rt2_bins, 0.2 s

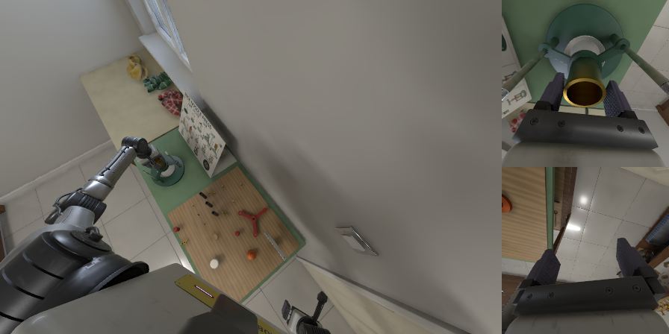R 50 -250 203, 0 0 -100, 0 -100 0, 94. L 301 643 145, 0 0 -100, -89 45 0, 65. Base. Head 27 68. Camera 211 26 961, 33 17 -93, 46 -89 0

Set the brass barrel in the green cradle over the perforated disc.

0 128 128 128 128 128 128 0 128 128 128 128 128 128 55 128 128 128 128 128
